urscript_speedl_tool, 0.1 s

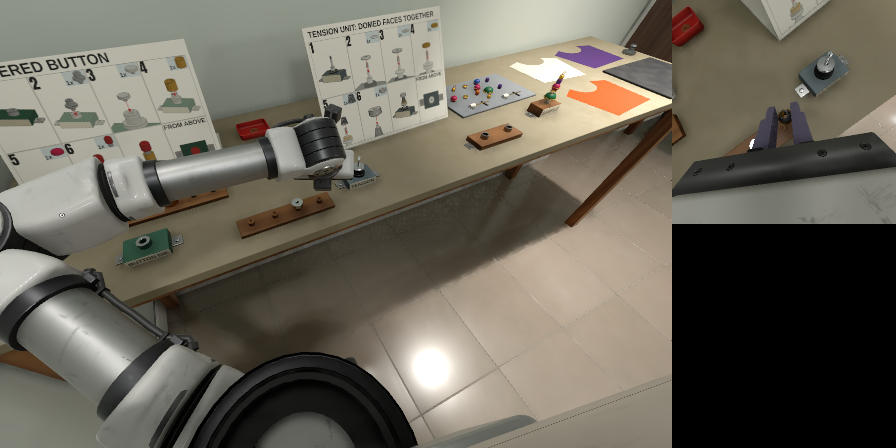R -24 409 481, 0 77 64, 100 0 0, 19. Base. Camera 1351, 0 77 64, 100 0 0

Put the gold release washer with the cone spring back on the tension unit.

speedl(in_tool([0.119, 0.137, 0.018, -0.21, -0.01, 0.26]), a=5)
rq_move(255)
set_base([0.000, 0.000, 0.00])
